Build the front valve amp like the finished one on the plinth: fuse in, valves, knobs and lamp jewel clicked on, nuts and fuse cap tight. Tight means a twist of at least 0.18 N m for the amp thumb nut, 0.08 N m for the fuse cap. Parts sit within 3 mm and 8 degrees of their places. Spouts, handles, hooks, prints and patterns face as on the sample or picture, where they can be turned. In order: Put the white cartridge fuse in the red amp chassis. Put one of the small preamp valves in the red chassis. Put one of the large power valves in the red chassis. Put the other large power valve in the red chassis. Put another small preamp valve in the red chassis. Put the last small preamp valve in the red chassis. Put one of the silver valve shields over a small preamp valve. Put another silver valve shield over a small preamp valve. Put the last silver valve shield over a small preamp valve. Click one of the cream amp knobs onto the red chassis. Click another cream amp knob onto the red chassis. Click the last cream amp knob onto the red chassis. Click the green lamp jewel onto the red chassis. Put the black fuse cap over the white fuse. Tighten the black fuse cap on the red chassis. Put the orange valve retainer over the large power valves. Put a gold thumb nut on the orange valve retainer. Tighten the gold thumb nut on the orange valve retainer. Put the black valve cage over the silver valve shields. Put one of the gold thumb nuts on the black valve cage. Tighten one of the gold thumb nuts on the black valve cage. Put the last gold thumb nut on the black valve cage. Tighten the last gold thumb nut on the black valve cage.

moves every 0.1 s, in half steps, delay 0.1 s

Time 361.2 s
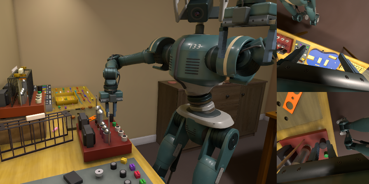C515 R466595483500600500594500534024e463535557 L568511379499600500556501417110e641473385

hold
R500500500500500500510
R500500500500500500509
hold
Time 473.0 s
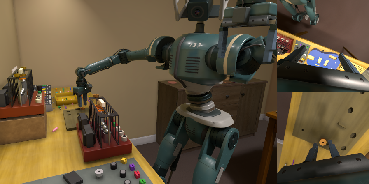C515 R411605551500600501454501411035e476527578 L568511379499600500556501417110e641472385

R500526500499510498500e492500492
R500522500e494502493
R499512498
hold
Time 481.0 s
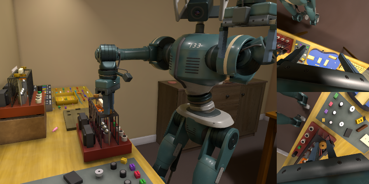C515 R472568423500600500469500405023e458519496 L568511379499600500556501417110e641472385

R498502501501586502500
R498502501501606502500
R498502501500608500500
R498502501500610500500
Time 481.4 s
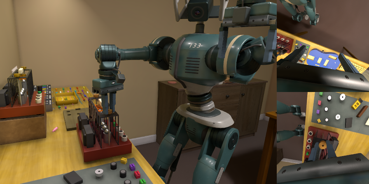C515 R472568423500600500422500438023e458520496 L568511379499600500556501417110e641472385

R498502501502608499500
R498502501502608499500
R498502501500608500500
R498502501500608500500
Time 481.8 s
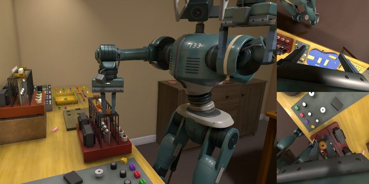C515 R471568423500600500401500511023e458520496 L568511379499600500556501417110e641472385

R498502501502610499500
R498502501502608499500
R498502501500608500500
R498502501500610500500
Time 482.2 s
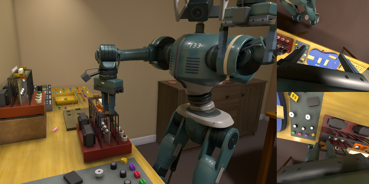C515 R471568423500600500437500578023e458521496 L568511379499600500556501417110e641472385

R498502501500608500500
R498502501500608500500
R498502501500608500500
R498502501500608500500
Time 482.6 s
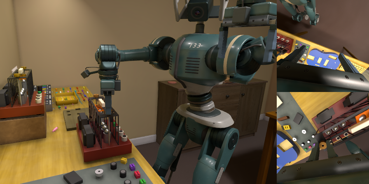C515 R471568423500600500510500599023e458522496 L568511379499600500556501417110e641472385

R498502501500610500500
R498502501500608500500
R498502501500602500500
R498502501500566500500
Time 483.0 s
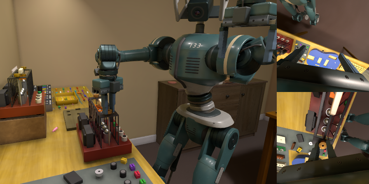C515 R471568423500600500577500564023e459523496 L568511379499600500556501417110e641472385

R498502501500526500500
hold
hold
R498502501500498500510
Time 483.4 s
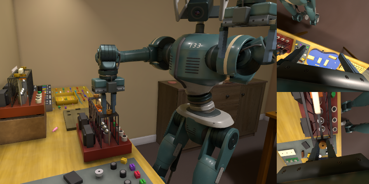C515 R471568423500600500588500547023e459523496 L568511379499600500556501417110e641472385

hold
hold
hold
R500498500500492500500
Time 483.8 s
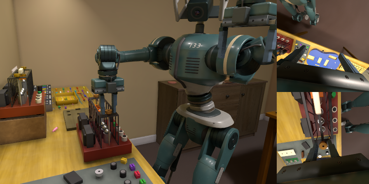C515 R471568423500600500588500547033e459523496 L568511379499600500556501417110e641472385

R500498500500456500500
R500500500500418500500
R500500500500396500500
R499500498500390500500
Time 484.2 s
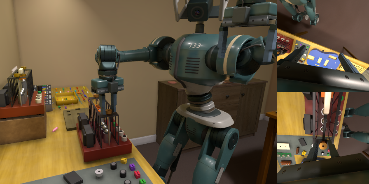C515 R471568423500600501563500577033e458522496 L568511379499600500556501417110e641472385

R499500498500392500500
R502500499500392500500
R502500499500390500500
R500500500500392500500
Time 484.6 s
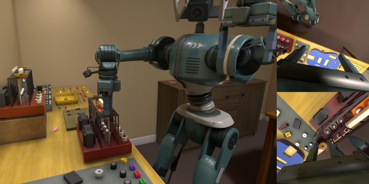C515 R471568423500600501490499599033e458521496 L568511379499600500556501417110e641472385

R500500500500392500500
R500498500499390498500
R500498500499390498500
R500500500500392500500
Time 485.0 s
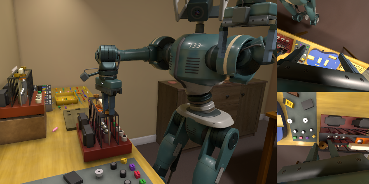C515 R471568423500600501422500563033e458521496 L568511379499600500556501417110e641472385

R500502500498392501500
R500500500500392500500
R500500500500390500500
R500500500500392500500
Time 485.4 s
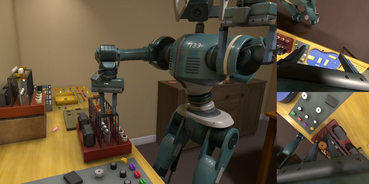C515 R471568423500600501400500490033e458520496 L568511379499600500556501417110e641472385

R500500500499390498500
R500500500500392500500
R500500500500392500500
R500500500500392500500
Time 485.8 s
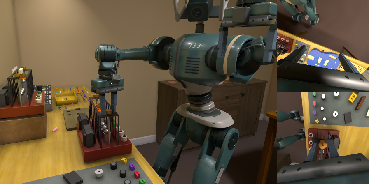C515 R471568423500600501437500423033e458519496 L568511379499600500556501417110e641472385

R500500500500390500500
R500500500500392500500
R500500500500390500500
R500500500500392500500
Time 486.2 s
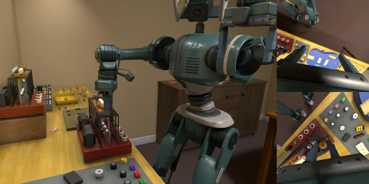C515 R471568423500600501510501400033e458519496 L568511379499600500556501417110e641472385

R500500500500390500500
R500500500500392500500
R500500500500392500500
R500500500500398500500
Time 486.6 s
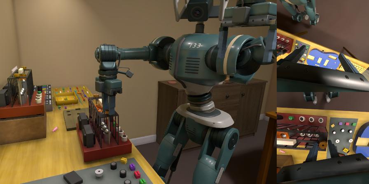C515 R471568423499600500577501437033e458518496 L568511379499600500556501417110e641472385

R500500500500434500500
hold
hold
R500500500500500500467
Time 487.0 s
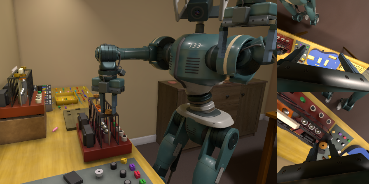C515 R471568423499600500596501471033e458518496 L568511379499600500556501417110e641472385

hold
hold
hold
R498500501500508500500
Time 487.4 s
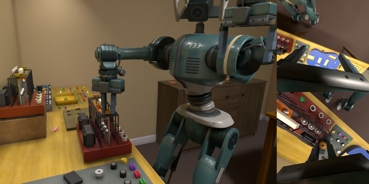C515 R471568423500600500596500471023e458518496 L568511379499600500556501417110e641472385

R498500501502544499500
R498500501502584499500
R498500501500604500500
R498500501500610500500
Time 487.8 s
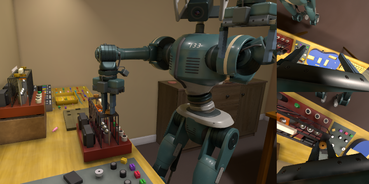C515 R472568423500600501578500437023e458519496 L568511379499600500556501417110e641472385

R498500501500612500500
R498500501500612500500
R498500501500610500500
R498500501500610500500
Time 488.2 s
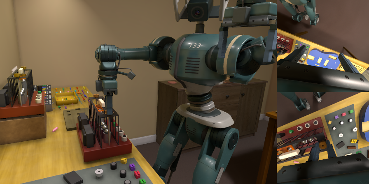C515 R472568423500600500510500401023e458519496 L568511379499600500556501417110e641472385

R498500501500610500500
R498500501500610500500
R498500501500608500500
R498500501500608500500
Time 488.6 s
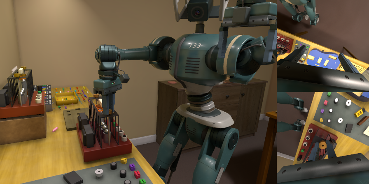C515 R472568423500600500436500423023e458520496 L568511379499600500556501417110e641472385

R498500501500608500500
R498500501500610500500
R498500501502610499500
R498500501502610499500
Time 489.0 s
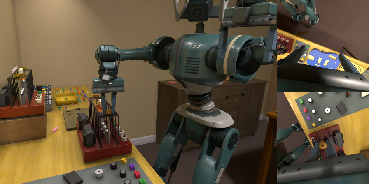C515 R471568423500600500400500490023e458520496 L568511379499600500556501417110e641472385

R498500501500608500500
R498500501500610500500
R498500501500610500500
R498500501500610500500
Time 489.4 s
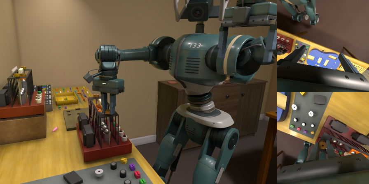C515 R471568423500600500423500563023e458521496 L568511379499600500556501417110e641472385

R498500501500610500500
R498500501500608500500
R498500501502608499500
R498500501500608500500
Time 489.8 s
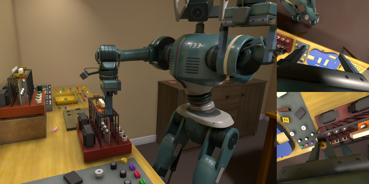C515 R471568423500600500490500600023e458522496 L568511379499600500556501417110e641472385

R498500501500610500500
R498500501502610499500
R498500501500610500500
R498500501500600500500
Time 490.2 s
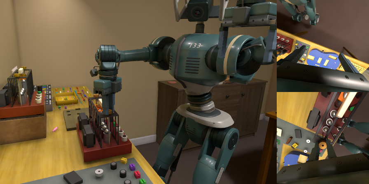C515 R471568423500600500563500577023e459523496 L568511379499600500556501417110e641472385

R498500501502566499500
R498500501500526500500
hold
hold
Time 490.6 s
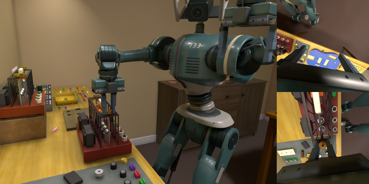C515 R471568423500600500588500547023e459523496 L568511379499600500556501417110e641472385

R498500501500500500510
hold
hold
hold
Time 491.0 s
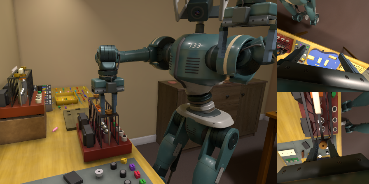C515 R471568423500600500588500547033e459523496 L568511379499600500556501417110e641472385

R502500499500492500500
R502500499500456500500
R500500500500416500500
R500500500500394500500
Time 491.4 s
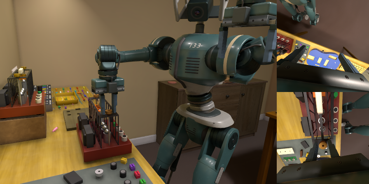C515 R471568423500600500577500564033e459523496 L568511379499600500556501417110e641472385

R500500500500392500500
R500500500500392500500
R500500500500390500500
R500500500500392500500
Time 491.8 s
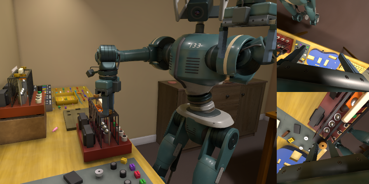C515 R471568423500600500509500600033e458522496 L568511379499600500556501417110e641472385

R500500500500392500500
R500500500500392500500
R500500500500390500500
R500498500500392500500
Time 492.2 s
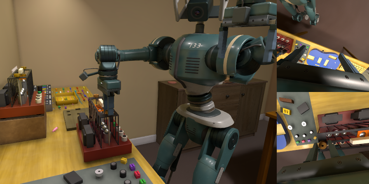C515 R471568423500600501436499577033e458521496 L568511379499600500556501417110e641472385

R500498500500390500500
R500500500499392498500
R500502500499392498500
R500502500500392500500
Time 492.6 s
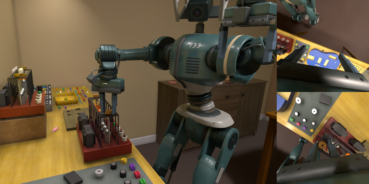C515 R471568423500600501400500510033e458520496 L568511379499600500556501417110e641472385

R500500500498390501500
R500500500500390500500
R500500500500390500500
R500500500500392500500
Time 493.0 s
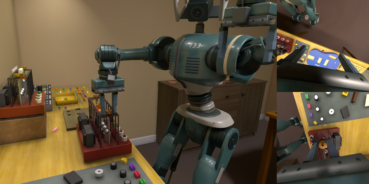C515 R471568423500600501423500436033e458520496 L568511379499600500556501417110e641472385

R500498500499392498500
R500500500500392500500
R500500500500390500500
R500500500500390500500
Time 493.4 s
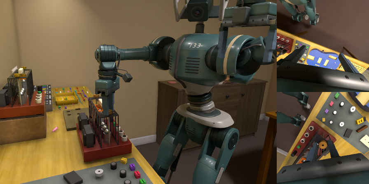C515 R471568423500600501491500400033e458519496 L568511379499600500556501417110e641472385

R500500500500392500500
R500500500500392500500
R500500500500390500500
R500500500500392500500
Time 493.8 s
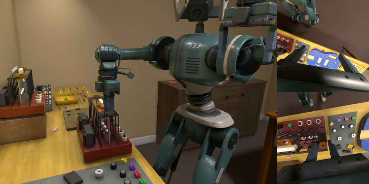C515 R471568423500600500564501423033e458519496 L568511379499600500556501417110e641472385

R500500500500398500500
R500500500500434500500
hold
R500500500500496500500
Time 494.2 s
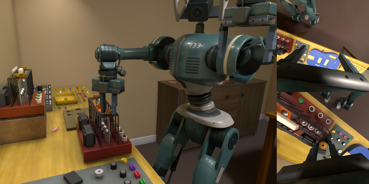C515 R471568423500600500596501471033e458518496 L568511379499600500556501417110e641472385

R500500500500500500467
hold
hold
hold
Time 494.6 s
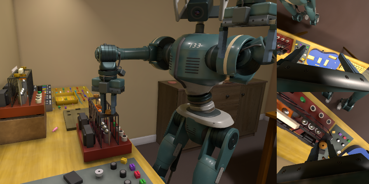C515 R471568423500600500596500471024e458518496 L568511379499600500556501417110e641472385

R498500501500508500500
R498500501500544500500
R498500501500584500500
R498500501500604500500
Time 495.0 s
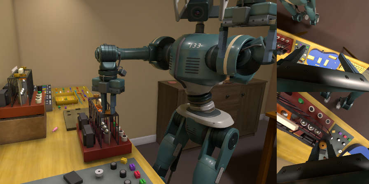C515 R471568423500600500588500452023e458519496 L568511379499600500556501417110e641472385

R498500501500610500500
R498500501500610500500
R498500501500610500500
R498500501500610500500
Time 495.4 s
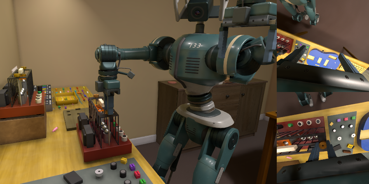C515 R472568423500600500529500404023e458519496 L568511379499600500556501417110e641472385

R498500501500610500500
R498500501500608500500
R498500501500610500500
R498500501500610500500
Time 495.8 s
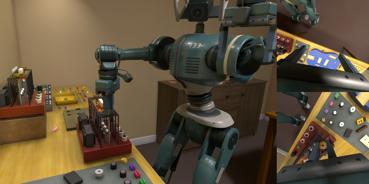C515 R472568423500600500453500412023e458520496 L568511379499600500556501417110e641472385

R498500501500610500500
R498500501500610500500
R498500501500610500500
R498500501500608500500
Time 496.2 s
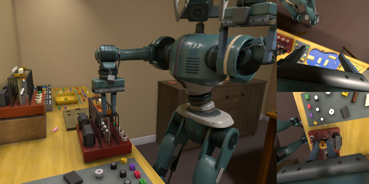C515 R471568423500600500404500471023e458520496 L568511379499600500556501417110e641472385

R498500501500608500500
R498500501500610500500
R498500501500610500500
R498500501500608500500
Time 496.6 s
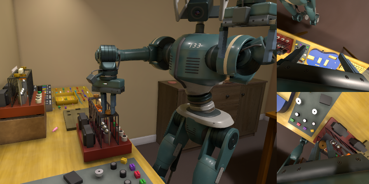C515 R471568423500600500412500548023e458521496 L568511379499600500556501417110e641472385

R498500501502608499500
R498500501502610499500
R498500501500610500500
R498500501500608500500
